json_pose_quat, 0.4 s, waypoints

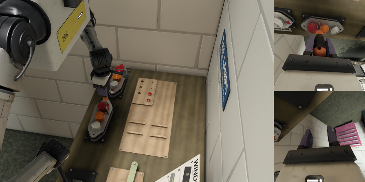R -4 -207 116, -38 23 -90, -51 -86 0, 44. L 105 136 199, -1 1 -100, -7 -100 -1, 31. Camera 423 -656 1010, -15 70 -70, 98 20 -1
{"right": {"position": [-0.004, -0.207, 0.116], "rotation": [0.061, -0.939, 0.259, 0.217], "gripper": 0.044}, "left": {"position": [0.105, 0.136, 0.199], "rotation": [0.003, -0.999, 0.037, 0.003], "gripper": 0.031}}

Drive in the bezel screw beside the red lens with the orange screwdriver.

{"left": {"position": [0.106, 0.136, 0.192], "rotation": [0.003, -0.996, 0.094, 0.003], "gripper": 0.000}}
